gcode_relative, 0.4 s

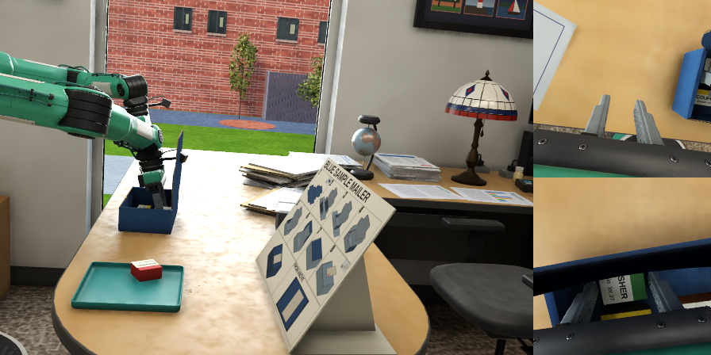R 644 44 22, 25 -2 -97, -9 -100 -1, 66. L 593 250 142, 26 -3 -96, -10 -99 0, 32. Base. Camera 628 -1559 502, 19 96 -22, 98 -17 9

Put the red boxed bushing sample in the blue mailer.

T1 G91 G1 X-2.1 Y-8.1 Z42.9 A-0.1 B0.1 C-1.2 S66.3
